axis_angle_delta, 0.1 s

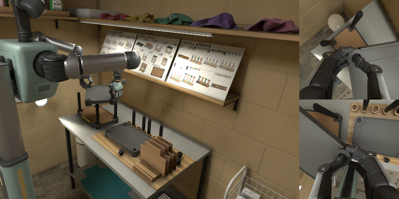R 552 -82 1076, 4 21 -98, 8 -98 -21, 6, tips 0 -12 144, 23 1 144, 0 12 147, -23 3 145. L 593 300 1069, 29 9 -95, 63 -77 11, 5, tips 0 14 144, 23 1 144, 0 -9 146, -23 -7 146. Base. Camera -366 -1091 1619, 74 56 -37, 62 -78 6

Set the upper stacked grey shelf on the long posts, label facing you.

right position: -0.1 -0.1 0.0; rotation: 0.57 -0.16 -0.80 0.3; gripper: 0.0; thumb: 0.0 2.6 -1.5; index: 0.0 -0.5 -0.2; middle: 0.0 -2.3 -1.1; ring: 0.0 -1.0 -0.5
left position: 0.0 0.1 0.0; rotation: -0.86 -0.09 0.51 0.2; gripper: 0.0; thumb: 0.0 -2.6 -1.4; index: 0.0 0.3 -0.1; middle: 0.0 2.0 -1.0; ring: 0.0 1.6 -0.8
base: 0.2 -0.3 6.1
